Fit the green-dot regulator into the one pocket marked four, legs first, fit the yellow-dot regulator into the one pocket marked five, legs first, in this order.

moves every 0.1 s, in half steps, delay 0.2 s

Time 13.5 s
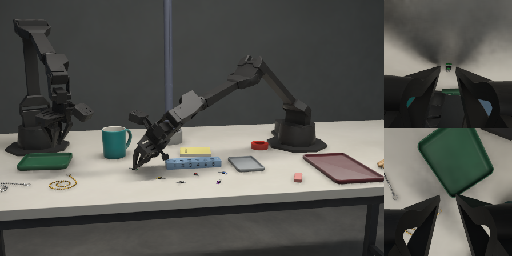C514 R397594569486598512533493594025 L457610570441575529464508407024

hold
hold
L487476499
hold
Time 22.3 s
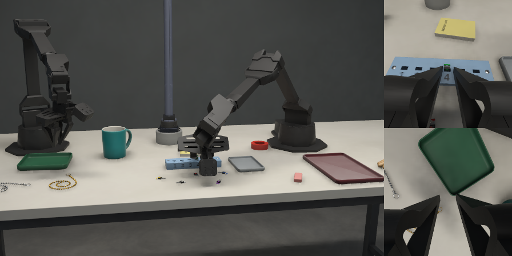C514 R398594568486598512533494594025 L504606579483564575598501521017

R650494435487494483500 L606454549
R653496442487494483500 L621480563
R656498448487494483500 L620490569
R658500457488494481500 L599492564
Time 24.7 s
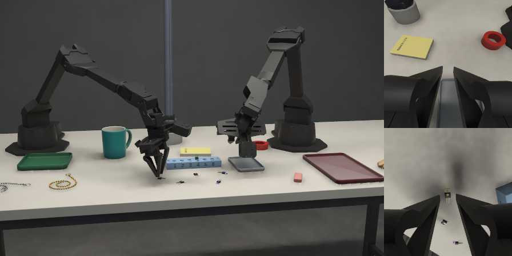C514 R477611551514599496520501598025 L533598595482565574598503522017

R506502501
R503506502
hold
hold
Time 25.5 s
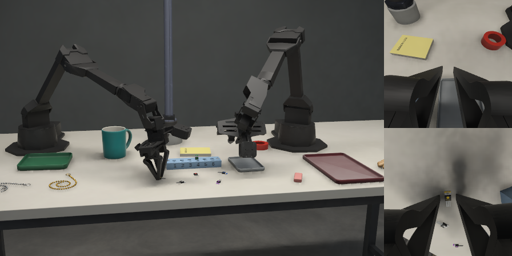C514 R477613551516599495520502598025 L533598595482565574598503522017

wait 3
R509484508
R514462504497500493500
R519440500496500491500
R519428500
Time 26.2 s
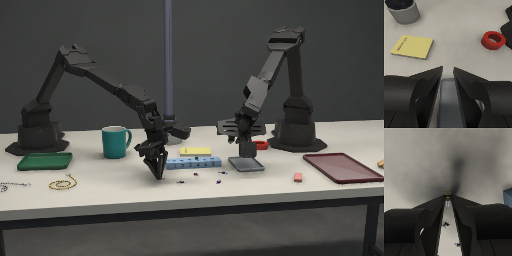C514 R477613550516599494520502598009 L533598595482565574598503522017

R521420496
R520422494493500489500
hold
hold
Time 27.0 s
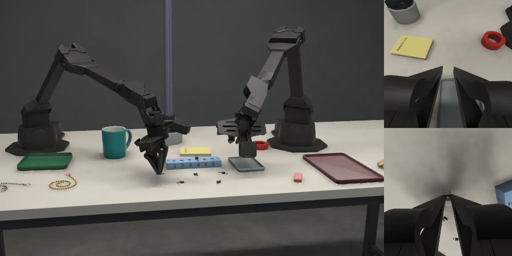C514 R477610551516599495521501598009 L533598595482565574598503522017

R472456499501596503500
R469460497498610503500
R469460497496614502500
R469460497493614500500
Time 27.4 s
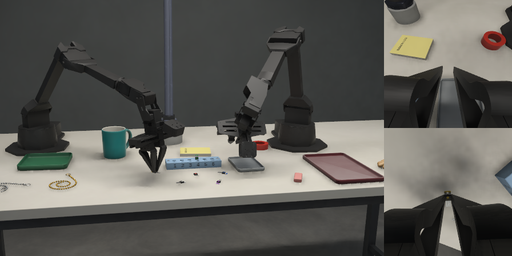C514 R473609550509599492562501579009 L533598595482565574598503522017

R470458496491614499500
R468460494487614499500
R469464497485612498500
R471486498484598499500
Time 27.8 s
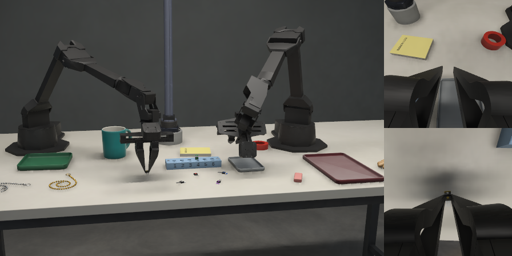C514 R466608550498599488597505522009 L533598595482565574598503522017

R477508500486580501500
R486516501490550501500
R494516501494526499500
R499514502
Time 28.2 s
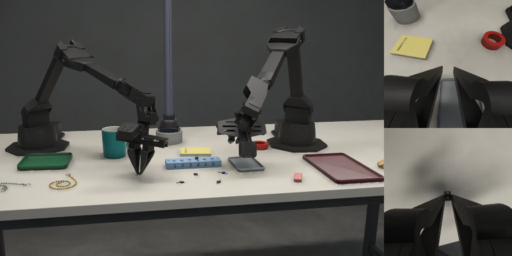C514 R461610550488598485594506467009 L533598595482565574598503522017

R504508500
hold
R504498500498500499500
hold
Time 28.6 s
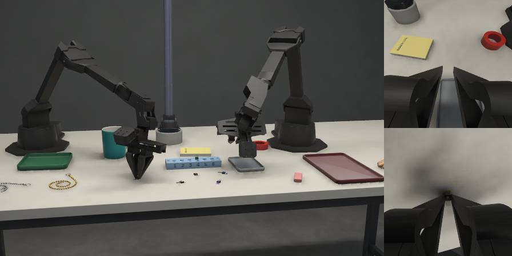C514 R460613550487598485592506461009 L533598595482565574598503522017

hold
R504498500498500499516
hold
hold
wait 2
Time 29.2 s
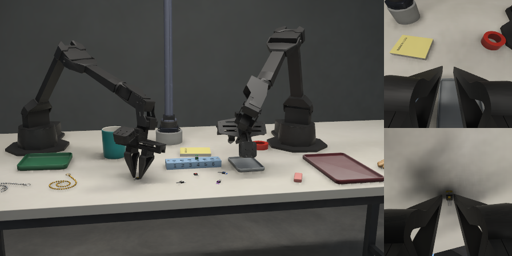C514 R459613550485598486592508461022 L533598595482565574598503522017

hold
R511464493496500500500 L494494475479508492508
R507434488494502501500 L489504453459518479500
R492418483494502501500 L470508418433528468500
R471420475494500501500 L453506393413534463500
R441428454 L430502374401534467500
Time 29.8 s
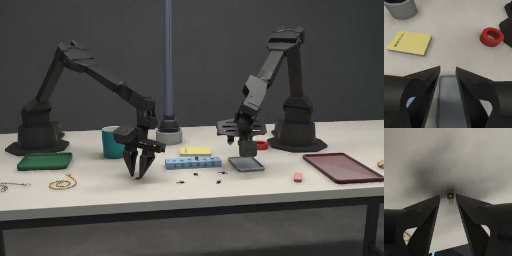C514 R459611550484598486591509460025 L533599593487571570598499519025

R408442432 L413494364396534478500
R381458422 L392488367399534489500
R366468424 L379484376404534499500
R361472435 L363480390410534508500
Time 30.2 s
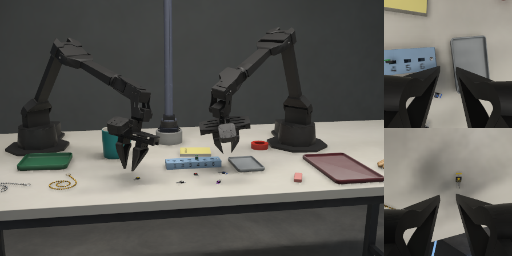C514 R454606548481597485591512461025 L527602579511593536599485507025

R363474448 L354478405416534514500
R372476461 L342476424422536520500
R381478471 L335474440426536525500
R402478480 L327472461433540529500
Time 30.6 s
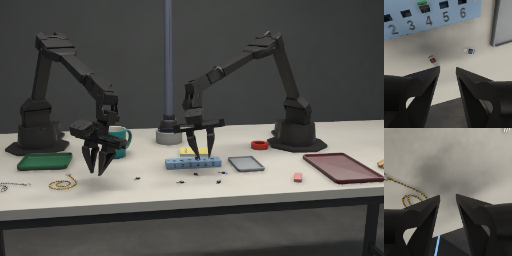C514 R430605536481597486591512460025 L507602558515597479599484496025

R425478484 L327470480439540530500
R455476489 L334470499446540530500
L349474513454538528500
R494474494 L376480518466534524500
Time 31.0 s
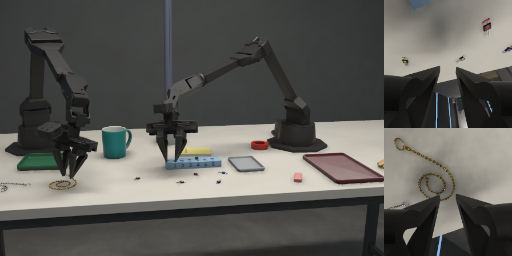C514 R413606533482597486591511460025 L483602551497583445598491481025

L405486517475526518500
L438484509484516514500
hold
hold
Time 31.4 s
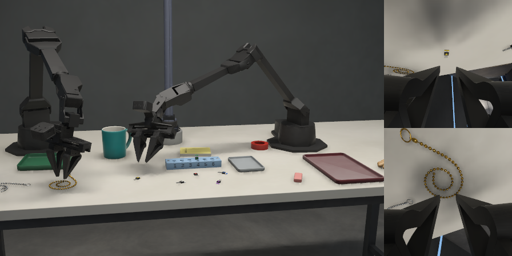C514 R410606533482597486591511460025 L464603554477570432593497464025

hold
L499494483499502509500
L511518471504502512500
L519532462506500513500
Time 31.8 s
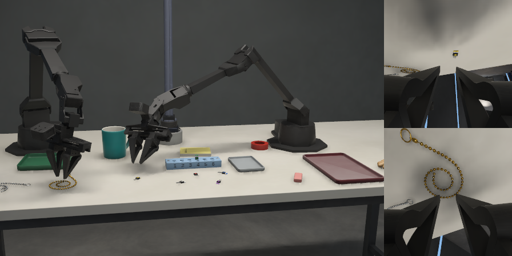C514 R410606533482597486591511460025 L461604554474568431592497462025

L524532458505498510500
L517514468502498508500
L505500484
hold
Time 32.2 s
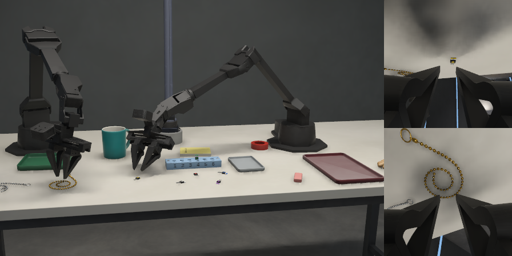C514 R410606533482597486591511460025 L463609551470568434592503461025

hold
L490488494
L484490488
L482486487
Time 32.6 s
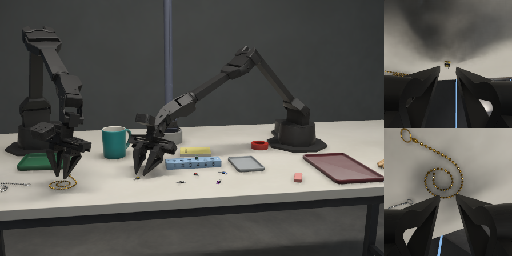C514 R410606533482597486591511460025 L464611549469568434592504461025

hold
hold
hold
L490474489497500505475
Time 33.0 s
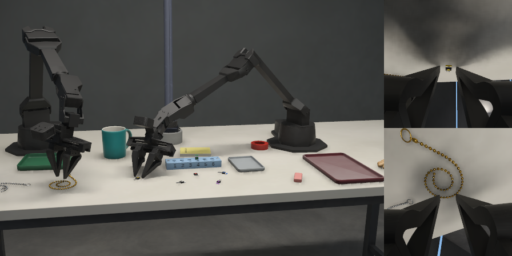C514 R410606533482597486591511460025 L463613549469569435592504461025

hold
hold
hold
hold
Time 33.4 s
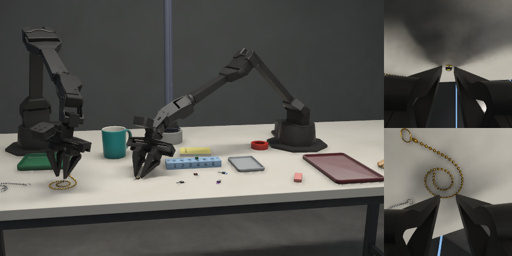C514 R410606533482597486591511460025 L463613549470569435592504461015

hold
L488472493
L487450490496502507500
L486430489494502510500
L486418489
L486410489
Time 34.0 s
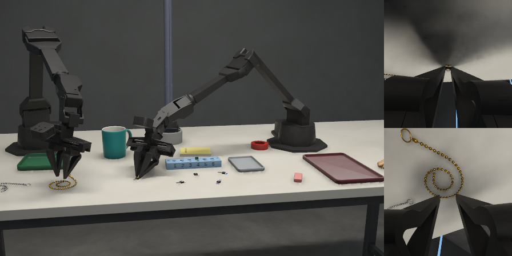C514 R410606533482597486591511460025 L463613549470569435592504461009

L486410489
hold
hold
hold
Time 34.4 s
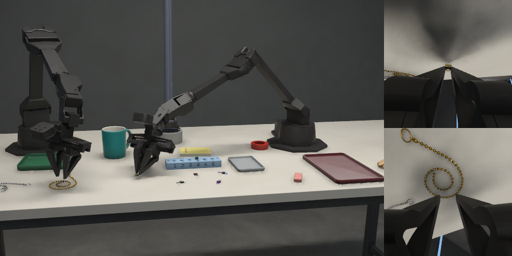C514 R410606533482597486591511460025 L462610549469569435592503460009

L494414499493508500500
L505396508490518486500
L521384520484538464500
L537390532481554446500
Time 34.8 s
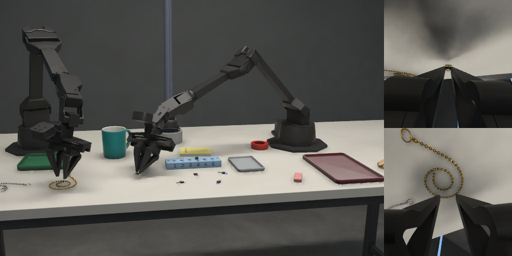C514 R410606533482597486591511460025 L463608549470570435591500458009

L550410545481568432500
L557424549482574426500
L562434552486578423500
L563440553489580423500
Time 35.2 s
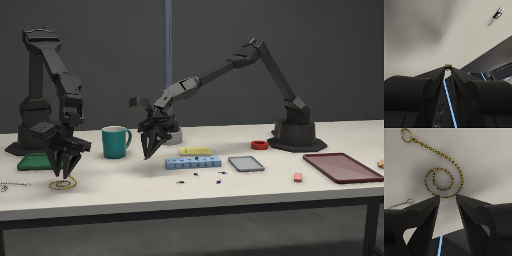C514 R410606533482597486591511460025 L470598553475574438568467434009

L565442554491582424500
L567444555494584426500
L570446557497586428500
L573448557500586427500
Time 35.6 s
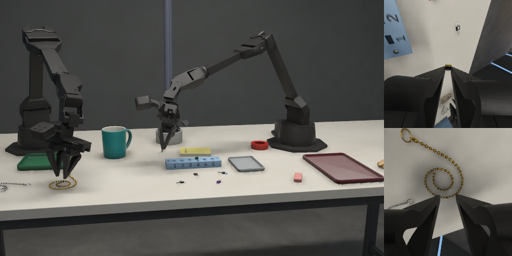C514 R410606533482597486591511460025 L481595561486581444509444417009

L576450556504588429500
L576454556505588430500
L576458559510590434500
L576464559512590435500
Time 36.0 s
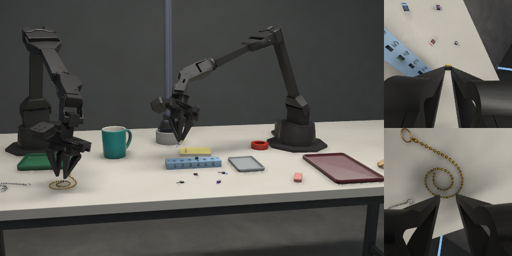C514 R410606533482597486591511460025 L493592570497587450445457429009

L568474554514582443500
L557486545512568454500
L538504530504544470500
L520518517494522482500
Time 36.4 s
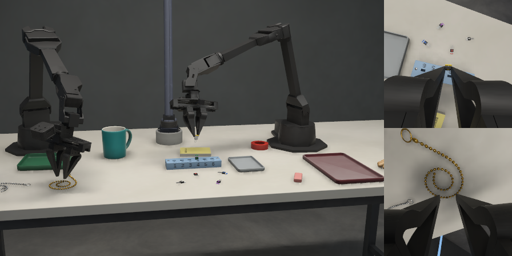C514 R410606533482597486591511460025 L504590577507590456409488460009

L506514509
L498508503489504498500
hold
hold
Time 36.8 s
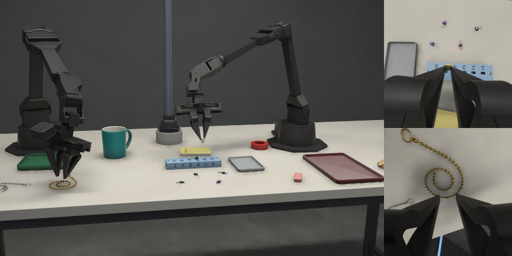C514 R410606533482597486591511460025 L509594581513589455403503477009

L497496501
hold
hold
L496492502493500507500
L498494503490500513500
